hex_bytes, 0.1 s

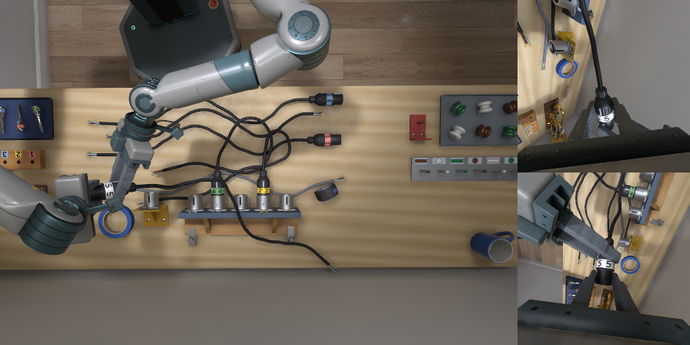R -388 784 -88, -22 97 11, 5 12 -99, 37. L -349 814 -84, -46 39 -80, 48 -64 -60, 40. Base. Camera 1132, 0 100 -5, 100 0 0

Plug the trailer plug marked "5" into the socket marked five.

8058058048017FB80A976800800800800800800C34800800800
